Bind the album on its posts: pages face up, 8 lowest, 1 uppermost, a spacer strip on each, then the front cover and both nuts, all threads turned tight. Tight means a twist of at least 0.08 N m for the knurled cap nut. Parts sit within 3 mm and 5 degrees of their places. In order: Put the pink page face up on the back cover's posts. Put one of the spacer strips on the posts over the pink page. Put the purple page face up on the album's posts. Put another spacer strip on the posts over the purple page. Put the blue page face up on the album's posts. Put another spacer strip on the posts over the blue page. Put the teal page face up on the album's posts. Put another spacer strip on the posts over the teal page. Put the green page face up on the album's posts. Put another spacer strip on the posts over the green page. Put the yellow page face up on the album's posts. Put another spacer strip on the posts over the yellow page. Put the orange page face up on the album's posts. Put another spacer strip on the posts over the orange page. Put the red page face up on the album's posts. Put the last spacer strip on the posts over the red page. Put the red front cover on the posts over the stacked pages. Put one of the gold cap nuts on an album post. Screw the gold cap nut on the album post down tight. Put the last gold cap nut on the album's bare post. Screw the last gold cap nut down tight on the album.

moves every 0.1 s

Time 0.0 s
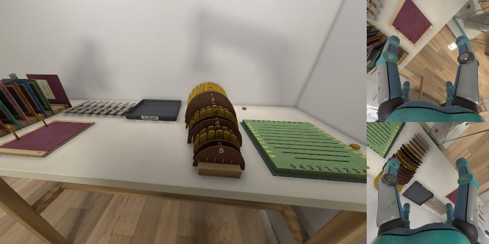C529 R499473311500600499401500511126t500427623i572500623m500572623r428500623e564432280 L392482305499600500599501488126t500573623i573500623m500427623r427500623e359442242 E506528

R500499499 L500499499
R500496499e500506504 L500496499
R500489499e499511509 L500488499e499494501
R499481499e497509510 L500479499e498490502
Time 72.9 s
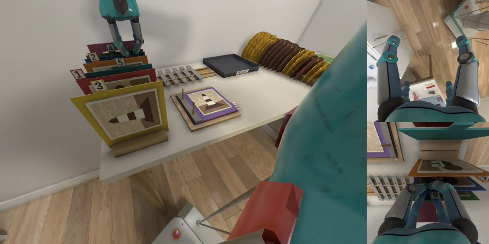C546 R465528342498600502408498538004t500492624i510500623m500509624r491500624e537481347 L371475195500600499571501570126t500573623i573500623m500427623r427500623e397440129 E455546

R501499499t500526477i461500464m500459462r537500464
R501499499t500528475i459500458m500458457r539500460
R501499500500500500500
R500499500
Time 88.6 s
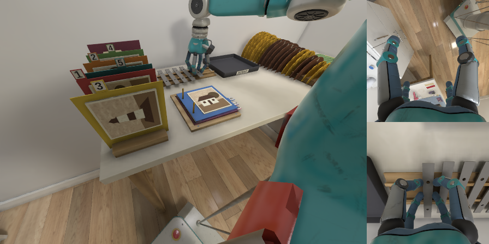C546 R515557386499600499408499539029t500479623i522500622m500521623r479500622e572497342 L371475195500600499571501570126t500573623i573500623m500427623r427500623e397440129 E455546

R494465474e511485503
R492463465
R491464457
R491471451499499500500
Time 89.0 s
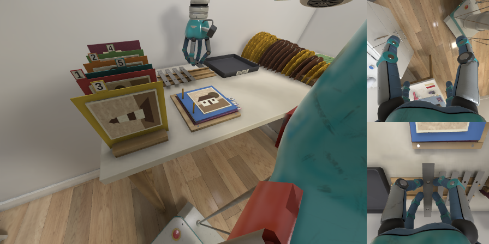C546 R512544375500600499408501538029t500479623i522500622m500521623r479500622e577491343 L371475195500600499571501570126t500573623i573500623m500427623r427500623e397440129 E455546

R491478448
R492484446
R493490444
R494498443
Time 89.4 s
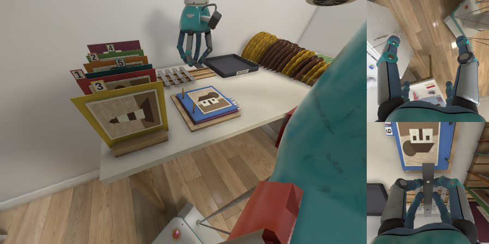C546 R508535349500600498407501537029t500479623i522500622m500521623r479500622e579491343 L371475195500600499571501570126t500573623i573500623m500427623r427500623e397440129 E455546

R495506444500500500500e493508499
R496516450501500500500e492507500
R498522457
R499521470500500500500
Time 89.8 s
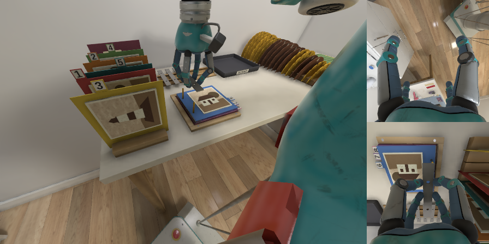C546 R506542327501600500407501537029t500479623i522500622m500521623r479500622e576496342 L371475194500600499571501570126t500573623i573500623m500427623r427500623e397440129 E455546

R500516482i495499498r504499499
R500509491
hold
hold
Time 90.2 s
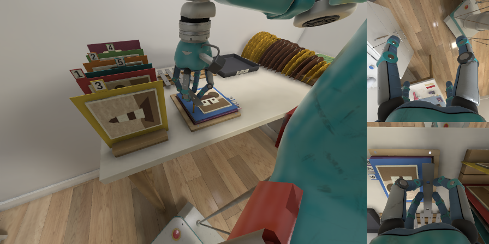C546 R506546322501600500407501537029t500479623i522500622m500521623r479500623e575500340 L371475195500600499571501570126t500573623i573500623m500427623r427500623e397440129 E455546

hold
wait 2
R501500500501500500500
R501502500
R501503500501499500500
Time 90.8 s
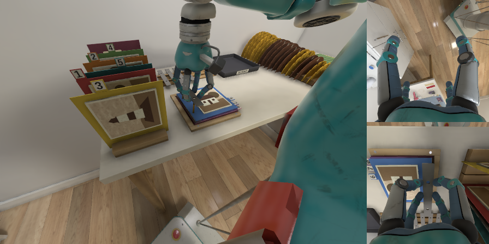C546 R506547322501600500407501537029t500479623i522500622m500521623r479500623e575500340 L371475195500600499571501570126t500573623i573500623m500427623r427500623e397440129 E455546

R501503500
R501503500501499500500
R501503500
R501503500
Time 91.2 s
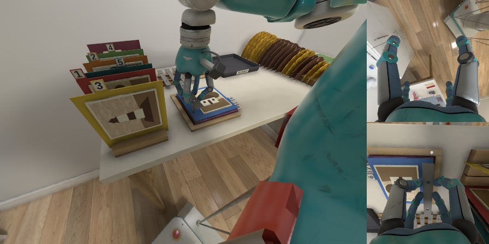C546 R506549322501600502407500536029t500479623i522500622m500521623r479500623e575500340 L371475195500600499571501570126t500573623i573500623m500427623r427500623e397440129 E455546

R500502500
R500502499i496499499r505499498
R500502499i496499499r505499498
R501502500i496499498r505499498
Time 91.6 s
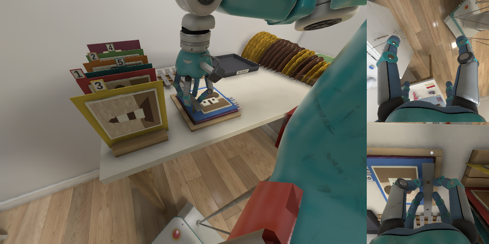C546 R506550322501600502407500536029t500479623i522500622m500521623r479500623e576501339 L371475195500600499571501570126t500573623i573500623m500427623r427500623e397440129 E455546

R501502500i495499498r504499499
R501501500i495499498r504499499
R501501500i496499499r504499499
Ri496499499r505499498
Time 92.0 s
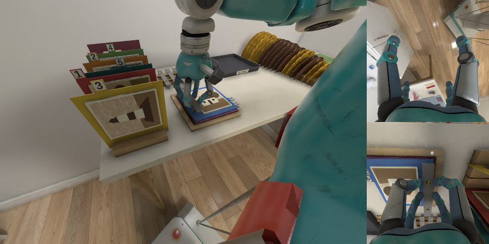C546 R506552322501600502407500536029t500479623i522500622m500521623r479500623e576501339 L371475195500600499571501570126t500573623i573500623m500427623r427500623e397440129 E455546

R500500499i496499499r505499498
Ri495499498r505499498
Ri495499498r504499498
Ri495499498r504499498
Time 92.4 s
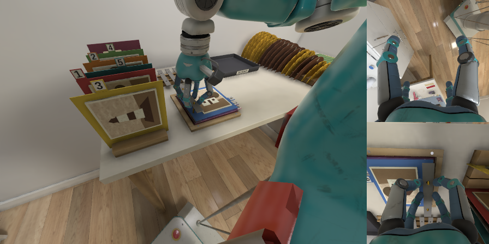C546 R506552322501600502407500536028t500479623i522500622m500521623r479500622e576502339 L371475195500600499571501570126t500573623i573500623m500427623r427500623e397440129 E455546

R499499500i496499499r504499499
R500500500i496499499r504499499
Ri496499499r505499499
R501500500i495499498r505499498
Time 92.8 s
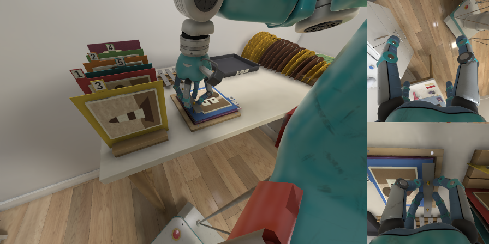C546 R506552322501600502407500536028t500480623i522500622m500521623r479500623e576502339 L371475195500600499571501570126t500573623i573500623m500427623r427500623e397440129 E455546

R501500499i495499498r505499498
R501500499i495499498r504499498
Ri496499498r504499498
Ri496499498r504498498
Ri496498499r504498499
Ri496498499r504498499
R500501500i495498499r504498499
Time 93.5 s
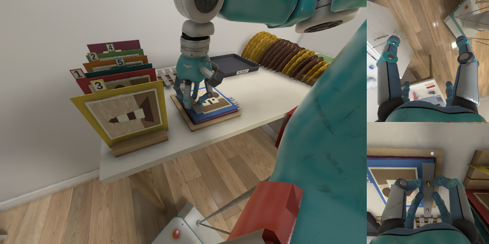C546 R506553322501600502407500536028t500480623i522500622m500521623r479500623e576502339 L371475195500600499571501570126t500573623i573500623m500427623r427500623e397440129 E455546

R500503500i495498498r505498498
R500504499500500499500i495498498r505498498
R500504499i496498498r505498498
R500504500i496498498r505498498
